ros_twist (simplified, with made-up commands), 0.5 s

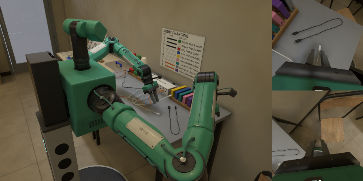R 427 -486 216, 21 -14 -97, -57 -82 0, 25. L 501 -26 86, 15 -47 -87, -95 -31 0, 23. Base. Camera -223 -883 723, 49 74 -45, 83 -55 1

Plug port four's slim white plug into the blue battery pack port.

right_twist: {linear: {x: 0.000, y: 0.000, z: 0.000}, angular: {x: 0.00, y: 0.00, z: 0.00}}
right_gripper: {position: 0.025}
left_twist: {linear: {x: -0.014, y: -0.048, z: -0.032}, angular: {x: -0.02, y: 0.00, z: -0.08}}
left_gripper: {position: 0.023}
cmd_vel: {linear: {x: 0.000, y: 0.000}, angular: {z: 0.000}}
